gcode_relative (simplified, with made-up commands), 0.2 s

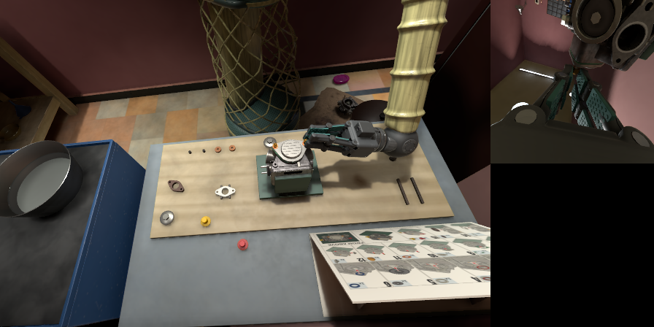R 654 -521 187, -69 -68 24, 70 -71 0, 10. Camera 785 -843 670, -39 29 -87, 74 67 -10

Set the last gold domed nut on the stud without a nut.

G91 G1 X0.2 Y-0.5 Z-0.5 A-0.2 B-0.4 C0.0 S7.6
